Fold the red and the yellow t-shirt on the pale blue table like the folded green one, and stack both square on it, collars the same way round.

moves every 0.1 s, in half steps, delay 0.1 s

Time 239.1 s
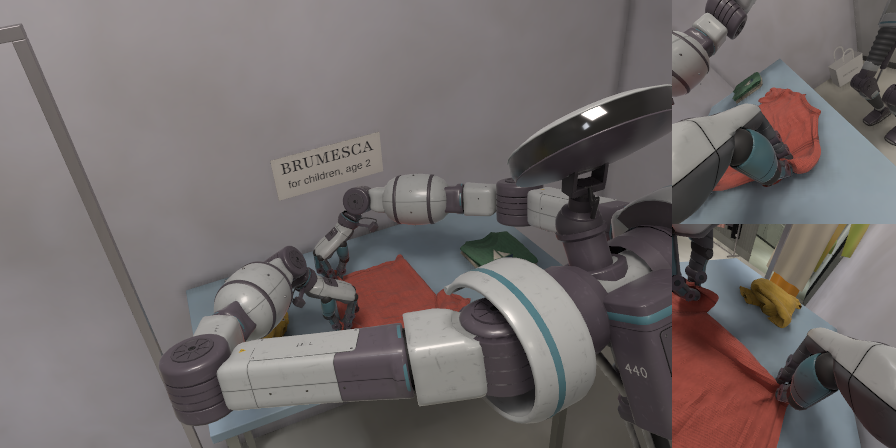C532 R464748574500600500406500465000t521546654i531563655m506563654e593684550 L473741516499600500406499465000t521454654i530436655m506439653e422663404

R510492505 L525484510
R512492504 L529486512
R512494504 L532488513
R512494504 L534492512
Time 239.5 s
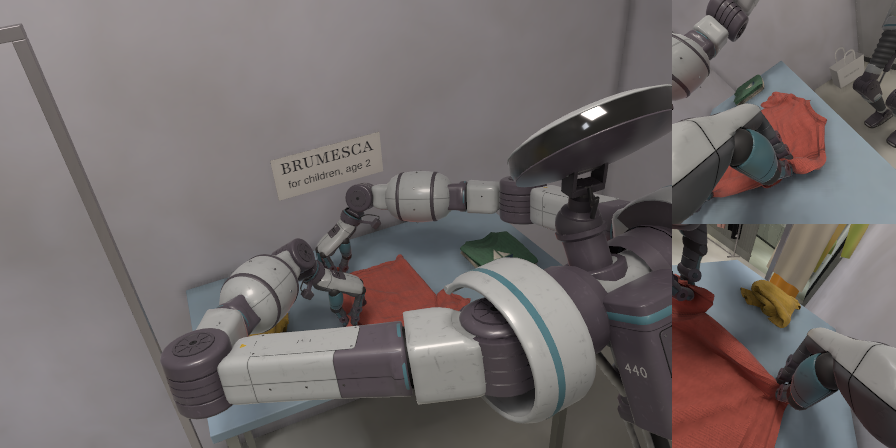C532 R466747575500600500406500465000t521546654i531563655m506563654e596684551 L479739518499600500406499465000t521454654i530436655m506439653e423663407

R513496506 L532494513
R515498505 L532498513
R515500505 L532500513
R513502506 L534504512e502498522
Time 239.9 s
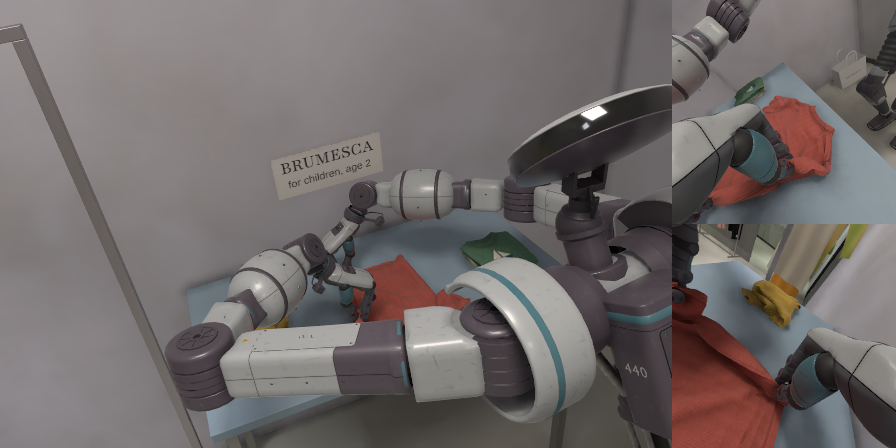C532 R469746576500600500406500465000t521546654i531563655m506563654e599684552 L485738521499600500406499465000t521454654i530436655m506439653e423664412

R513502506 L534504512e502496522
R512502504 L532506513
R512500504e513494506 L531508511
R512500504 L528510510
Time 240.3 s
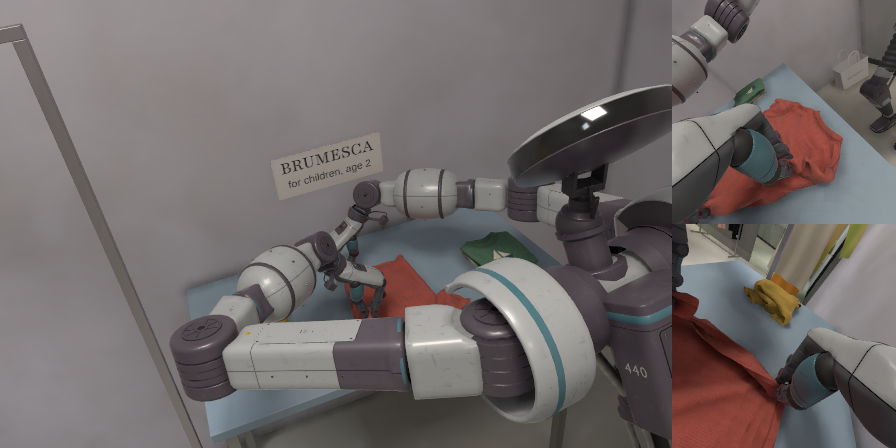C532 R472746577500600500406500465000t521546654i531563655m506563654e601684553 L492739523499600500406499465000t521454654i530436655m506439653e424664416

R512502504 L524512508
R509506503 L522518508
R507508503 L520522506
R507510503 L516526506
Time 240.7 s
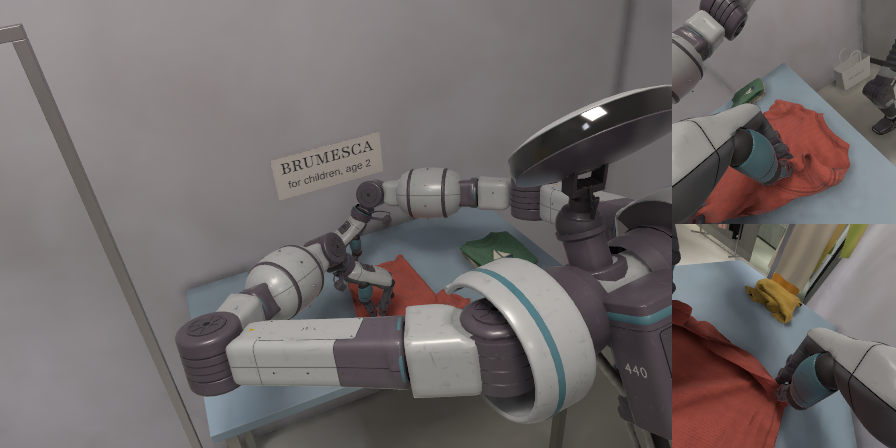C532 R474747577500600500406500465000t521546654i531563655m506563654e603684553 L497742525499600500406499465000t521454654i530436655m506439653e425666420

R506510501 L513526506
R503508501 L509522503
R501504502 L506514501
hold
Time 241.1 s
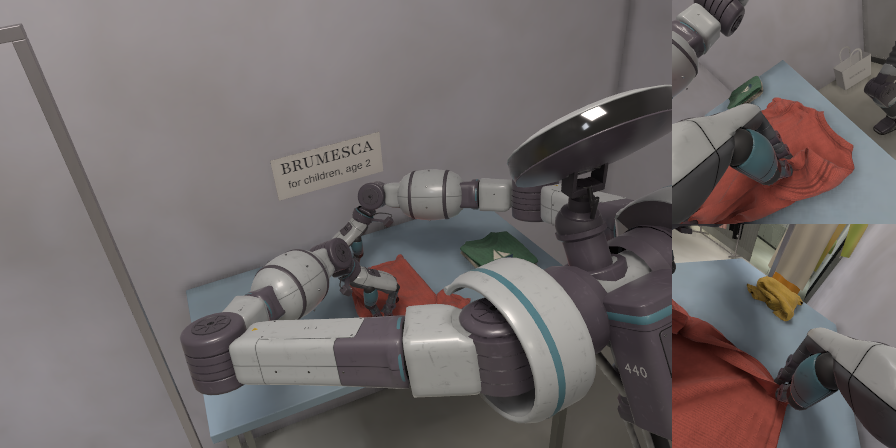C532 R474749578500600500406500465000t521546654i531563655m506563654e603685553 L499747526499600500406499465000t521454654i530436655m506439653e425668422

hold
hold
hold
L504498502e500492504
R497500499 L507496503
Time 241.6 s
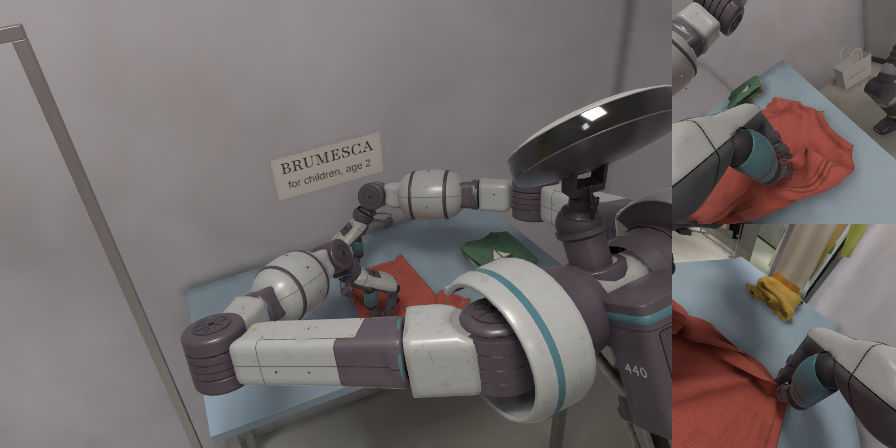C532 R474749578500600500406500465000t521546654i531563655m506563654e603685553 L499747526499600500406499465000t521454654i530436655m506439653e425667422

R495498496 L510494505
R492498495 L512496504
R491498497 L516496506
R492500498 L519498507
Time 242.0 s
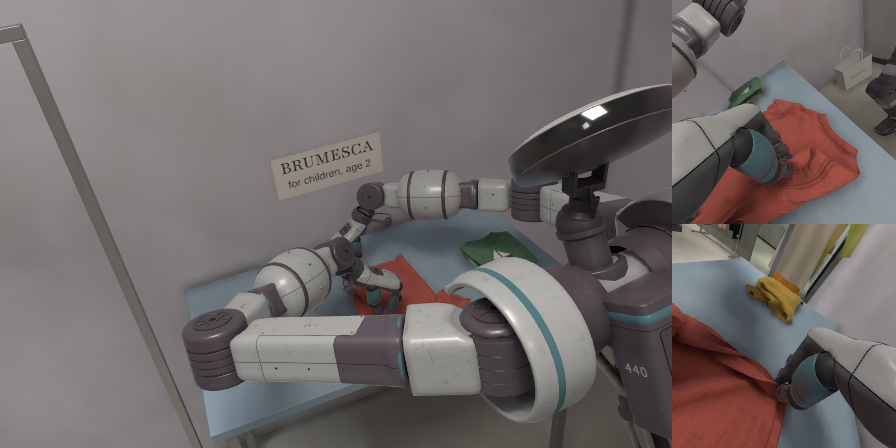C532 R473748577500600500406500465000t521546654i531563655m506563654e602685553 L501746527499600500406499465000t521454654i530436655m506439653e426667424

R493502497 L519502507
R494502499 L516504506
L512506504
R497502499 L508506502
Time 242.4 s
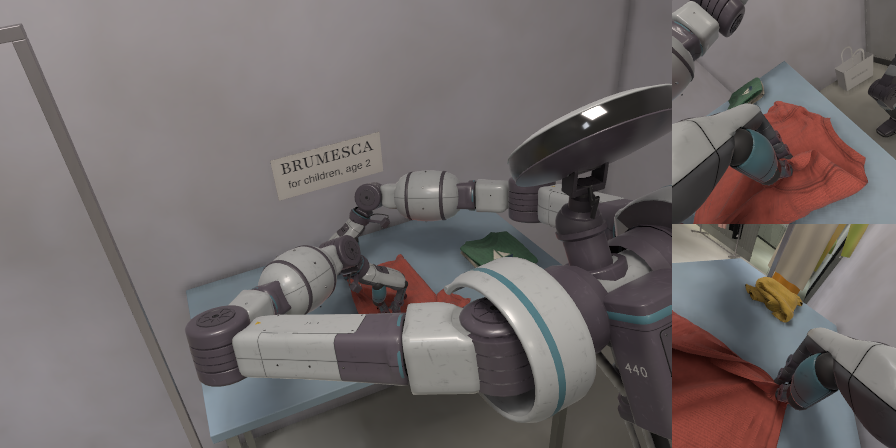C532 R472749577500600500406500465000t521546654i531563655m506563654e601685552 L505746528499600500406499465000t521454654i530436655m506439653e426667427

hold
hold
hold
Rt505535485i497476489 L503498501t505463484m500508496
R501498502t503523490i498488494m501498497 L504498502t503475490i499513494m500500498
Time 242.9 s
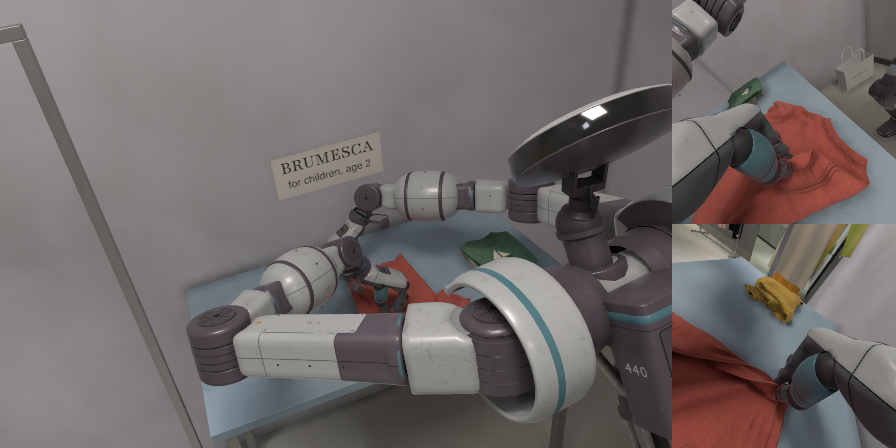C532 R472749577500600500406500465000t521546654i531563655m506563654e601685552 L505747528499600500406499465000t521454654i530436655m506439653e426668427

R503498501t501500498i499508500m500513500 L504498502t502499497i500493499m500486501
Rt501484499i499521500m500524501 L504500502t501517499i500478499m501480501
R502498499t501479500i500523499m500521500 L504498502t501522500i501477499m500476502
Rt501480501i500520499m500515500 L504498502t500521501i500480500m500483501
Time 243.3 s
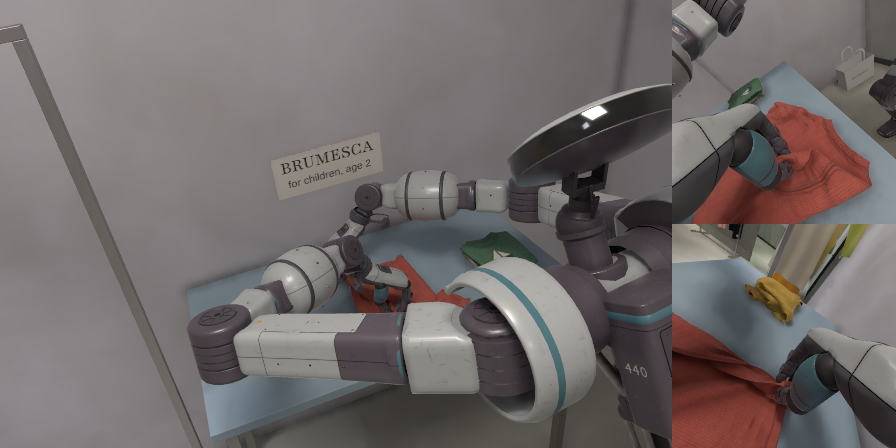C532 R472748577500600500406500465026t521535653i530580655m506583655e601685553 L506746528499600500406499465025t522465653i530419654m506420654e427668428

R501498502t500492501i500509500 L503498501t500508500i500492500m500491500
R501498502i500502500m500502500 L504500500t500501500i500499500m500498500
Rt500501500 L506498501
R502498499 Lt500499500
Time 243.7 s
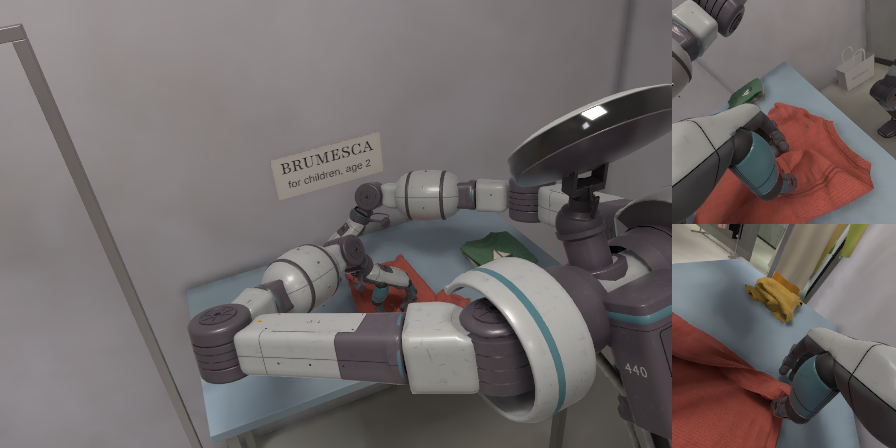C532 R472748577500600500406500465041t522527653i530589655m506589654e601685553 L507746529499600500406499465041t521473653i530411654m506412654e427668428

R503498501 L504498502
L504500502
L506498501
R500498500
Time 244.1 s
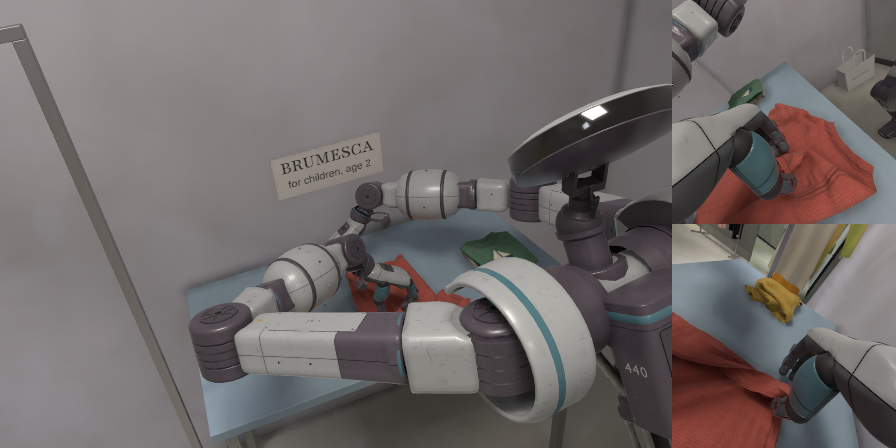C532 R473748577500600500406500465041t522528653i530589654m506589654e602685553 L508746529499600500406499465041t521473653i530412654m506412654e427668429

L503498501
hold
hold
hold
R500488500t500498500i500502500m500502500 L500490500t500503500i500497500m500497500e498488501
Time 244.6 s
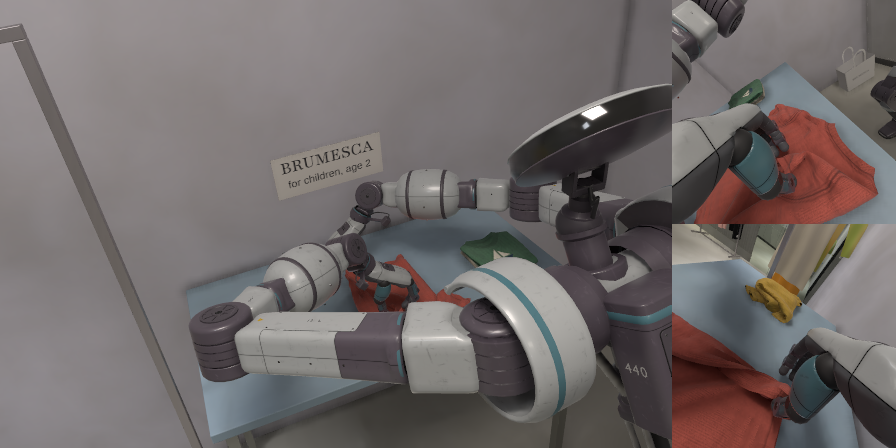C532 R473747577500600500406500465041t522528653i530589654m506589654e602685553 L508746529499600500406499465041t521473653i530412654m506412654e427668429

R500474500 L501476502
R500456500 L504458502
R503450501t500499500e508470509 L510452505
R515456505 L519458511
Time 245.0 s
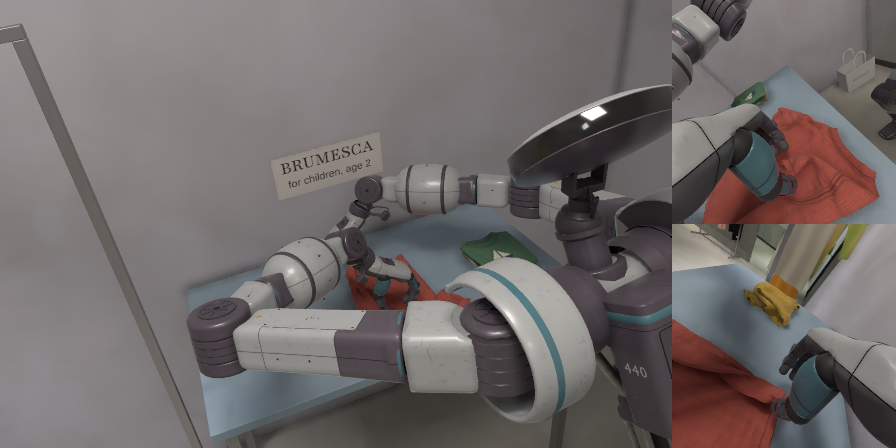C532 R473740577500600500406500465044t521526653i530591654m506591654e603681554 L509739529499600500406499465046t521475653i530409654m506409654e427664429

R531470511 L534470519
R557484522 L551482527e513490546
R579486530 L564488533e519490559
R591490534 L573492536e523492566
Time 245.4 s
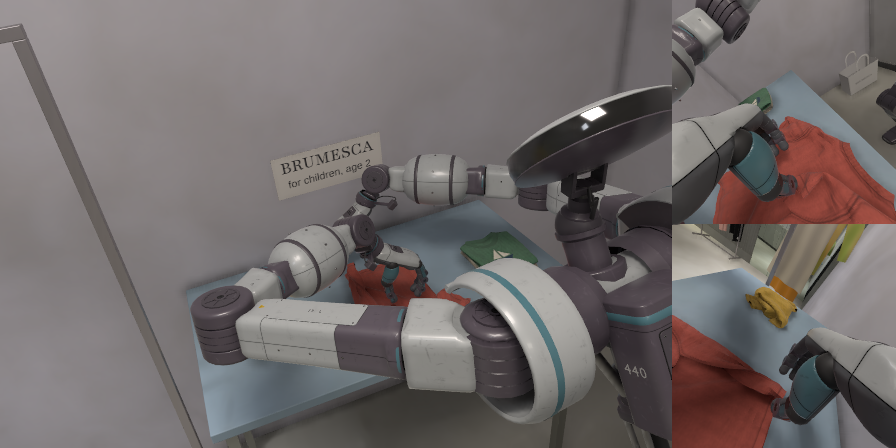C532 R483735581501600500406501465045t521526653i530591654m506591654e613679557 L518734534499600500406499465046t521475653i530409654m506409654e429662438

R590492532 L576494537
R581502529e572500508 L571502533
R570510524e563502505 L567510530
R564524521e553508501 L563522528
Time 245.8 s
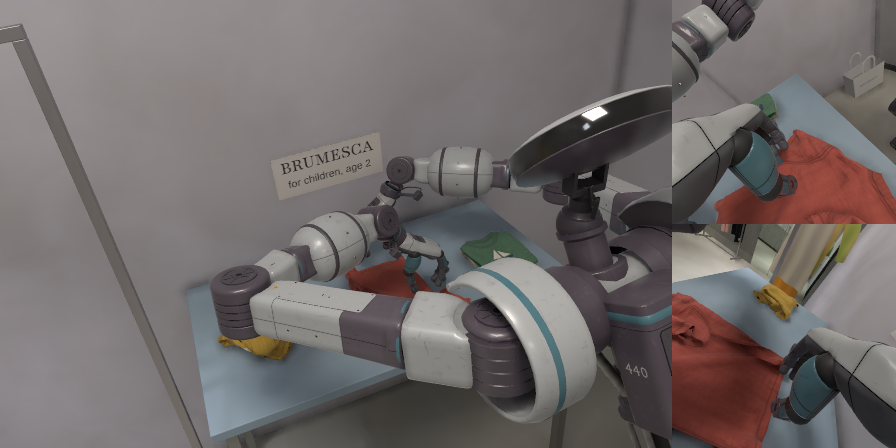C532 R500735587500600500406500465045t521526653i530591654m506591654e628679560 L533734541499600499406499465046t521475653i530409654m506409654e435662451

R561534520 L563534528
R556538521 L558540527
R547538517 L551538524
R534532512 L537532517e522514531
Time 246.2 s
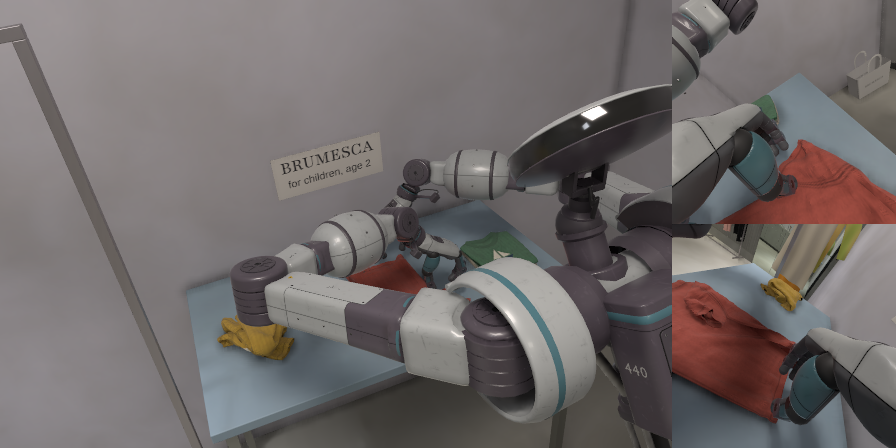C532 R511742591500600500406500465045t521526653i530591654m506591654e637683559 L545741547499600499406499465046t521475653i530409654m506409654e442666462

R520522506 L525524510e516508521
R511512502 L512510504
hold
hold
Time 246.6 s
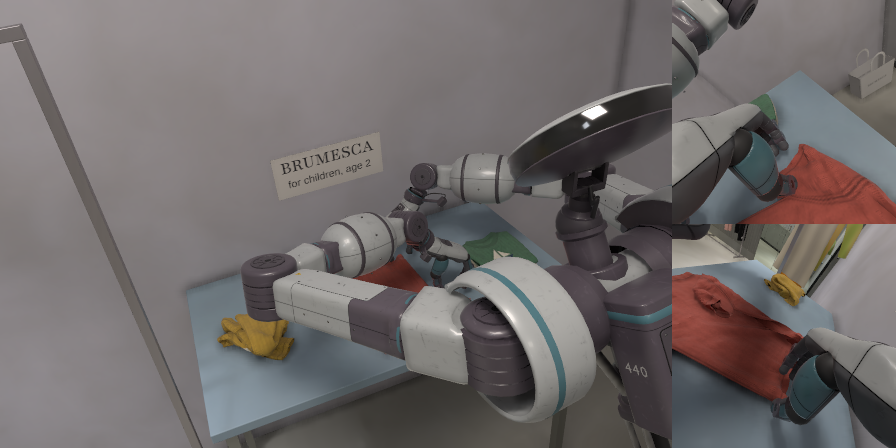C532 R514746592500600500406500465045t521526653i530591654m506591654e639684558 L548744548499600500406499465046t521475653i530409654m506409654e444667465

hold
R498514501 L499514498
R500528500 L497530499
R500536500 L496540498
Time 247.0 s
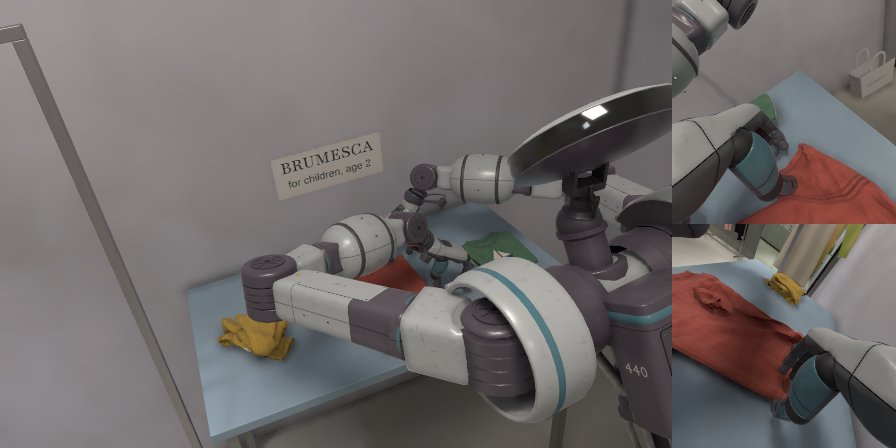C532 R514748592500600500406500465045t521526653i530591654m506591654e639686558 L548747548499600500406499465046t521475653i530409654m506409654e444669465

R500532500 L496536498
R500520500 L499522498
hold
hold
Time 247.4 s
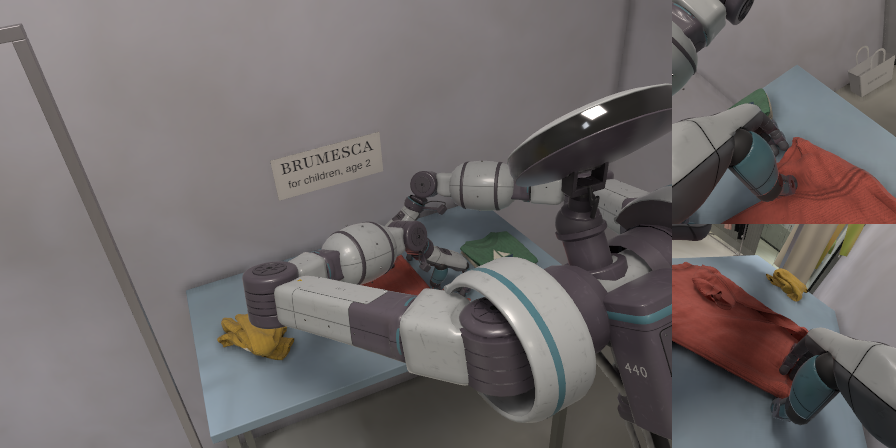C532 R514752592500600500406500465044t521526653i530590654m506590654e639688557 L548751548499600500406499465046t521475653i530409654m506409654e444672464

R500504500
Rt500502500i500499500m500499501 L499504498t500498500i500501500m500501500
R498504501t500505500i500496500m500496500 L496504498t500495500i500504500m500505500
R497504499 L494504499
R494504499t500504500i500496500m500495500 L494504499t500495500i500504500m500505500
Rt500504500i500496500m500496500 L494504499t500496500i500504500m500505500e496496498
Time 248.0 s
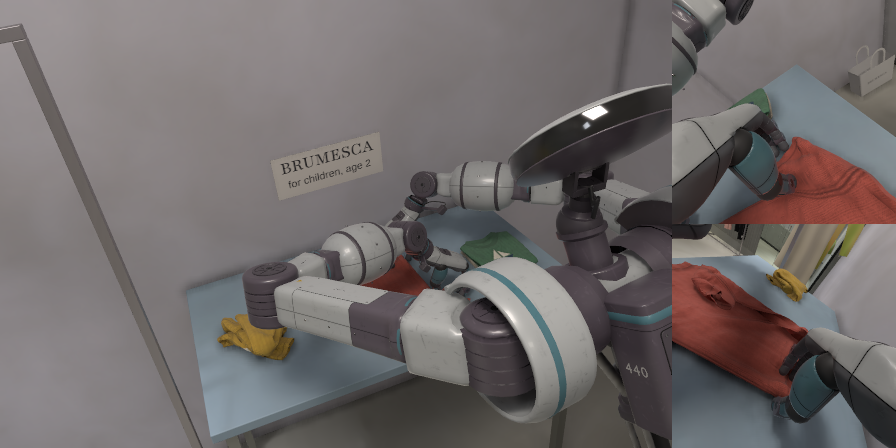C532 R513752592500600500406500465037t522530653i530587654m506587654e638688557 L547751547499600500406499465039t521472653i530412654m506413654e444672464

R494504499i500496500m500496500e497492502 L494504499t500496500i500504500m500505500e496496498
Rt500504500i500496500m500496500 L494504499t500496500i500504500m500505500e498500497
R496502500t500504500i500496500m500496500 L494504499t500496500i500505500m500505500e497500495
R494504499i500496500m500496500 L493504497t500496500i500504500m500505500
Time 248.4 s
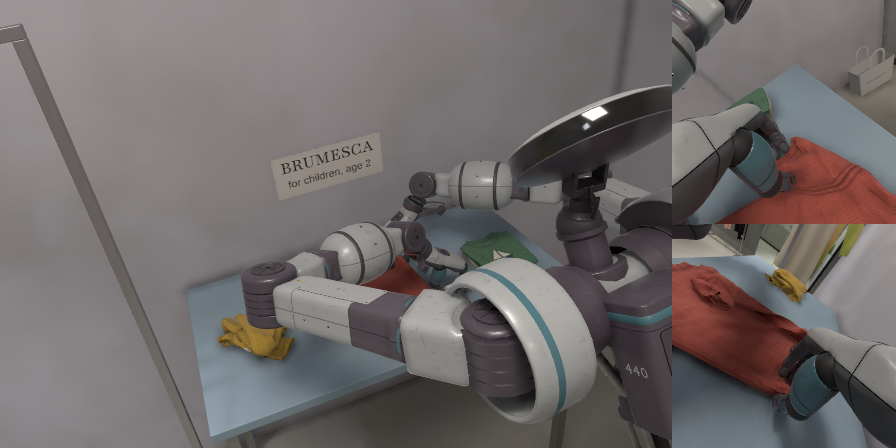C532 R512752591500600500406500465028t522534653i530583654m506582654e637687558 L546751547499600500406499465031t521468653i530416654m506419654e444671463

R494504499t500504500i500496500m500496500 L493504497t500496500i500505500m500505500
R494504499t499504500i500496500m500496500 L494504499t500496500i500505500m500505500
Rt499504500i500496500m500496500 L494504499t500496500i500505500m500505500
R494504499t500504500i500496500m500496500 L494504499t500496500i500505500m500505500
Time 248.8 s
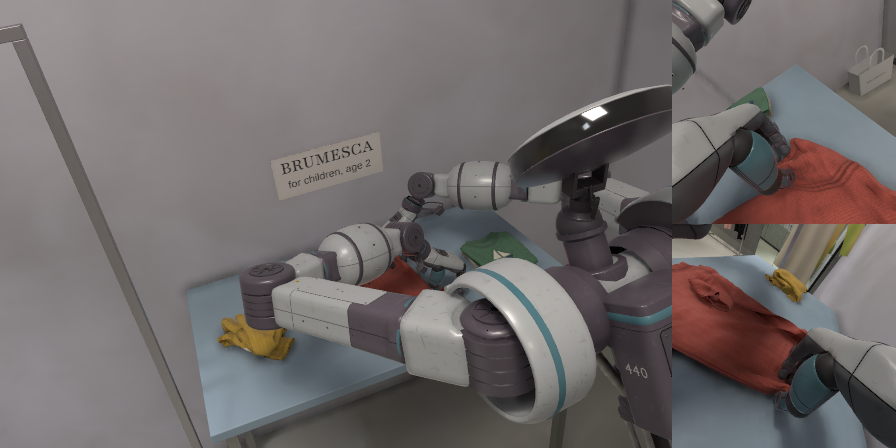C532 R511752591500600500406500465019t521538653i530578654m506577654e637687558 L545751547499600500406499465021t521464653i530421655m506425654e443671462

Rt500504500i500496500m500496500 L494504499t500496500i500505500m500505500
R494504499t500504500i500496500m500496500 L494504499t500496500i500506500m500505500
R494504499t500504500i500496500m500496500 L494504499t500496500i500506500m500505500
R494504499t500504500i500496500m500496500 L494506499t500495500i500506500m500505500
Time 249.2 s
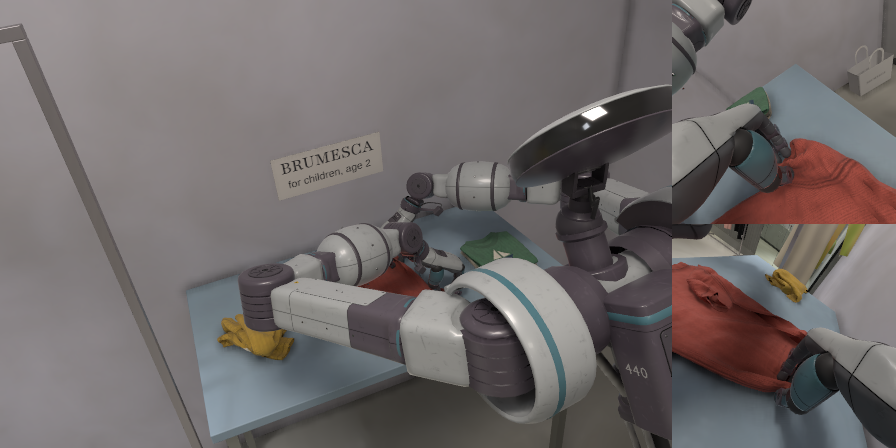C532 R510752590500600500406500465009t521543653i530573654m506572654e636687558 L544751546499600500406499465010t521460653i530426655m506431655e442671462

R496504500t500504500i500496501m500496501 L493506497t500495500i500507500m500505500
R497504499t500505500i500496501m500496501 L493506497t500495500i500507499m500505500
R497504499t500505500i500495500m500496500 L494506499t500495500i500508499m500505500
Rt500505500i500494500m500494500 Lt500495500i500508499
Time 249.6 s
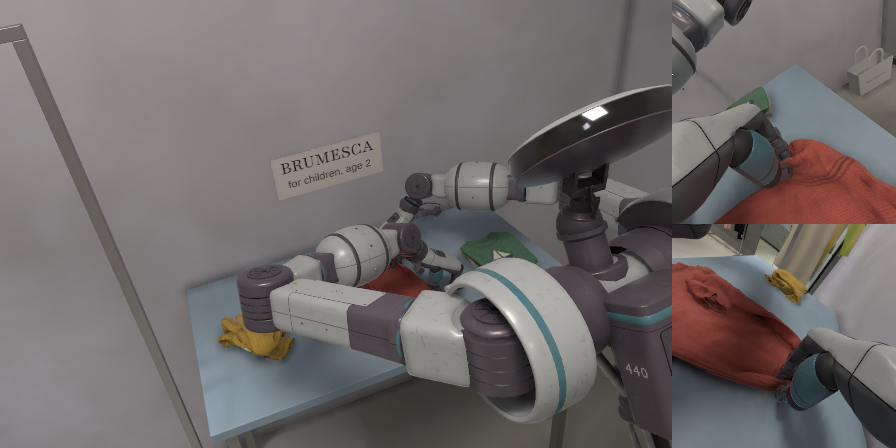C532 R510752590500600500406500465001t522547654i530568655m506568655e635687558 L543751546500600500406500465000t521455653i530433655m506437655e442671461

Rt499506499i500493499 Lt500494500
Rt499502499m500494500 Lt501493498i500506498m500504498
Rt500512496i500492497m500497498 Lt502480493i499515494m501507496
Rt502525492i499484494m501494496 Lt504468487i498523490m501511494
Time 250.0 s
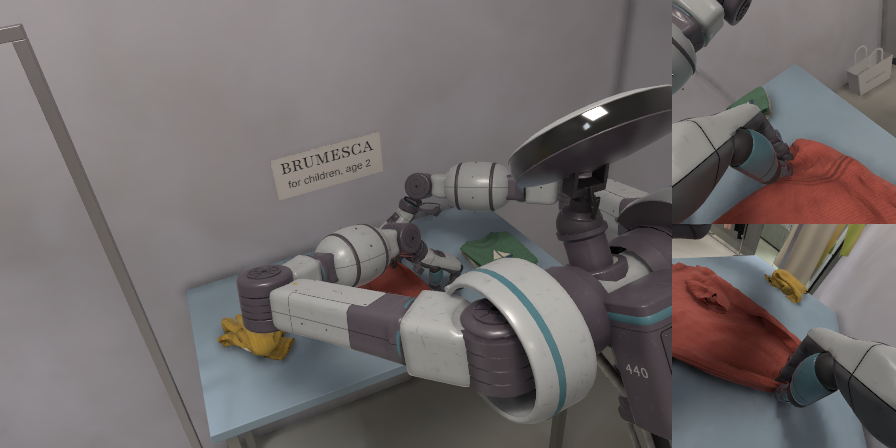C532 R509752590500600500406500465000t521546654i530565655m506563655e635687558 L543751546499600500406499465000t521454654i530435656m506438655e442671461

Rt504536485i499478490m501491494 Lt504464484i498526488m501512493
Rt504538484i498475489m501490495
Rm501490495
hold
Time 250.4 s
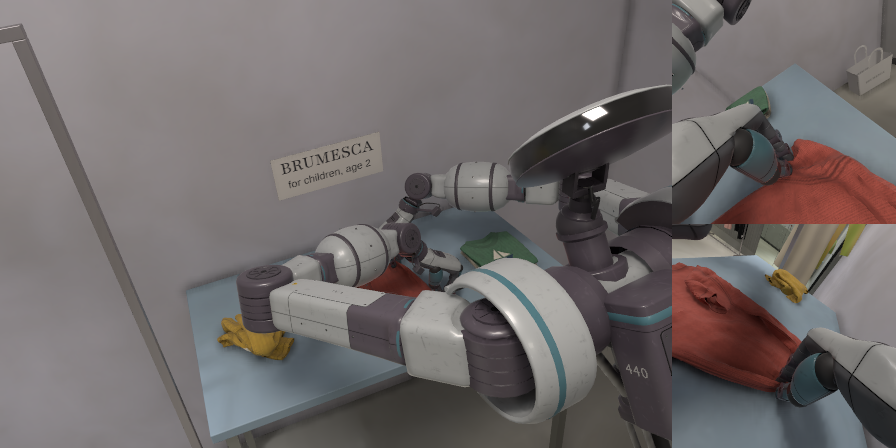C532 R509752590500600500406500465000t522548654i531565656m506562654e635687558 L543751546499600500406499465000t520453654i531436655m505439655e442671461

hold
Rm500490494
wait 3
R501502502 L497496499
R501498502 L494488499
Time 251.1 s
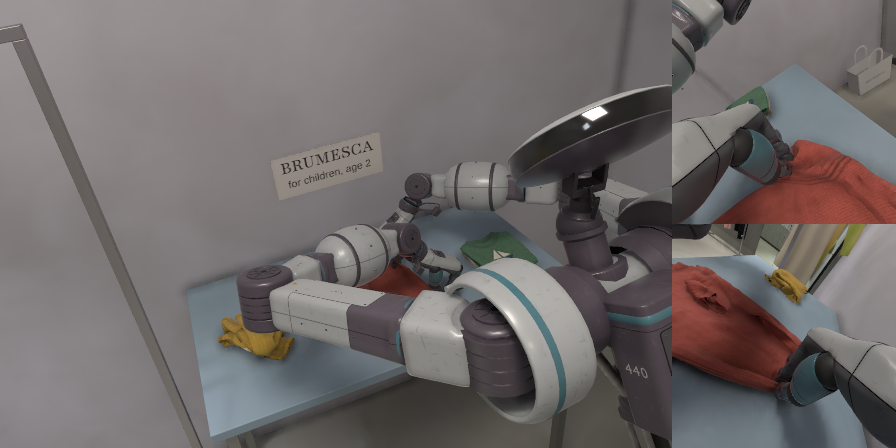C532 R509752590500600500406500465000t522548654i532564656m507562654e635687558 L543751546499600500406499465000t520453654i530436655m505439655e442671461

R498492501 L489474498
R497486499 L482464495
R496482498 L472458490e482474476
R496482498 L460462483e476472466
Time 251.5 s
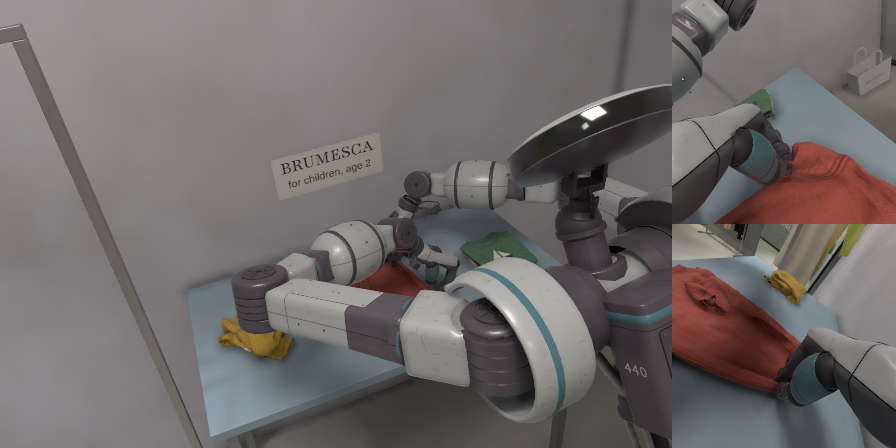C532 R509750590500600500406500465000t522548654i532564656m507562654e635686558 L539745544499600500406499465000t520453654i530436655m505439655e439668457

R494484499 L452468481
R493490497 L448478479
R492490498 L445486478
R492494498 L443496478
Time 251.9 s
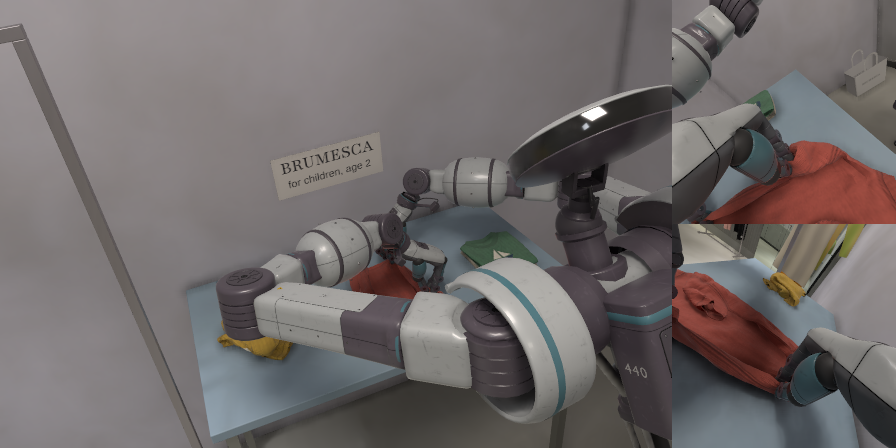C532 R508747590500600500406500465000t522548654i532564656m507562654e634685558 L529739540499600500406500465000t520453654i530436655m505439655e434665448

R493498497 L443506478e480498454
R494502499 L445514478e482500457
R494506499 L456524483e487508465
R497510499 L470534486e493514478
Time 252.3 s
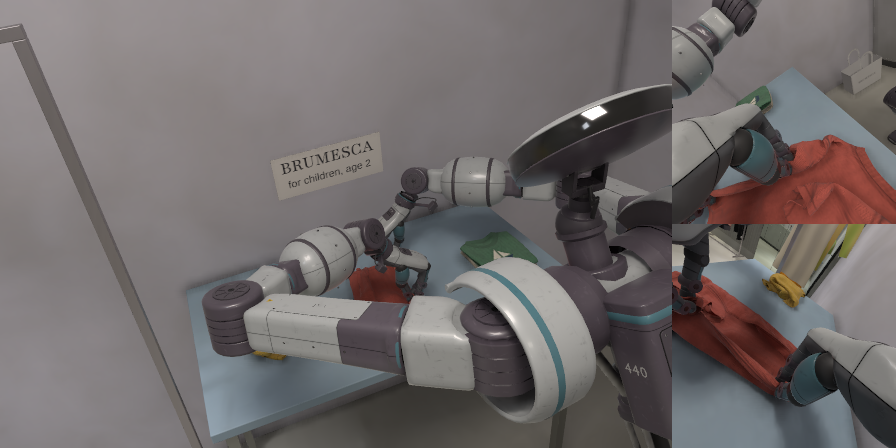C532 R507747589500600500406500465000t522548654i532564656m507562654e633685558 L518742536500600500406500465000t520453654i530436655m505439655e430666439

R497510499 L484530494
R500510500 L492524495
L497512499
hold
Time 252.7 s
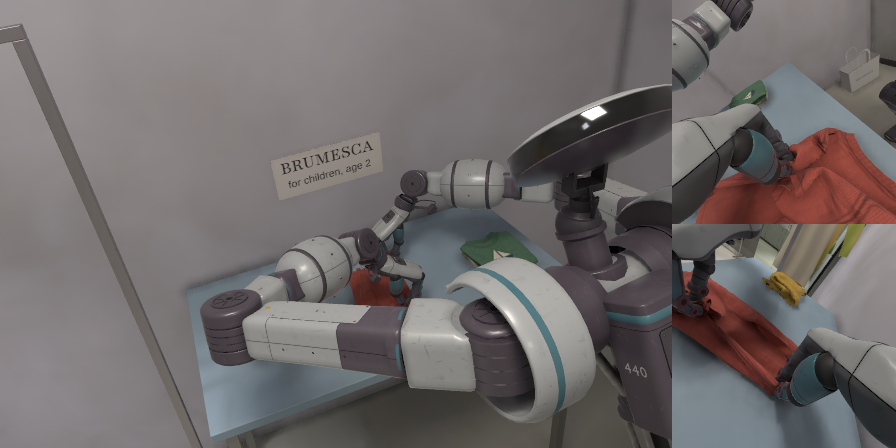C532 R506749589500600500406500465000t522548654i532564656m507562654e633686558 L516747535500600500406499465000t520453654i530436655m505439655e430668438

hold
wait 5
R497500499i497476489 Li498525489
Rt502526489i497487494m499498497 L499500498t504476490i498515493m501504496
R494498499t501502497i499505499m499513500 L496498498t502499497i499495499m501486500
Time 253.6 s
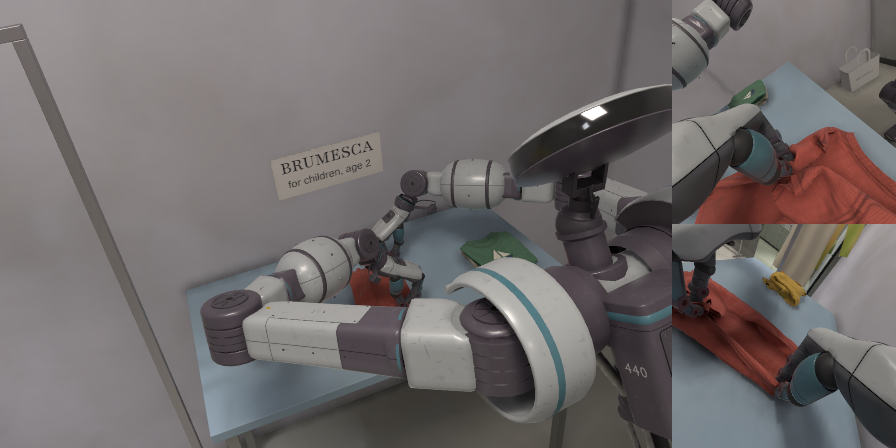C532 R506749589500600500406500465000t521548654i530565656m507562654e632686558 L516747535499600500406499465000t520453654i530436655m505439655e430668438

R494498499t500482499i500519500m499519501 Lt502517499i500479499m501477500
R493498497t501477500i500522499m500517500 L497498499t502522500i501478500m501479500
R496498498t500477501i500521499m500517501 L497500499t501522501i501478499m501483500
R494498499t500490500i500509499m500510500 L496500498t500509501i500491500m500492500
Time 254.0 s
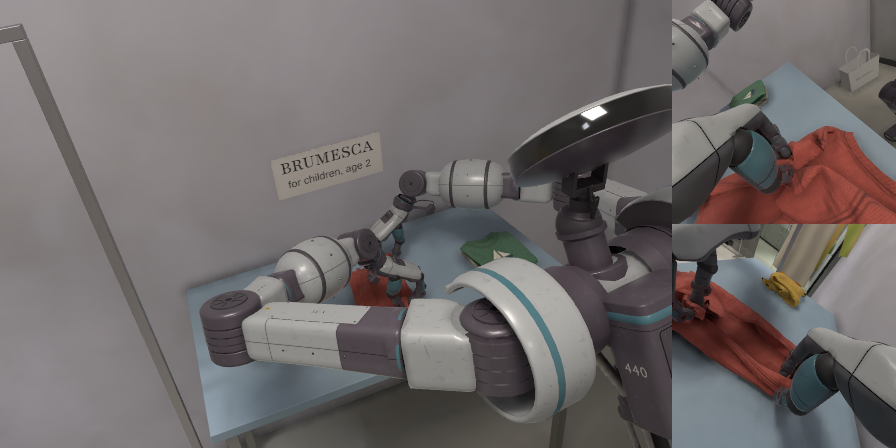C532 R505748589500600500406500465029t521533653i530584655m506581654e632686558 L515746535499600500406499465031t521468653i530416655m506417654e430668437

R494498499t500498500i500502500m500506501 L496498498t500501500i500498499
R493500497m500501500 L496498498i500501500
R496498498 L497498499t500499500
R496498498 L497500499
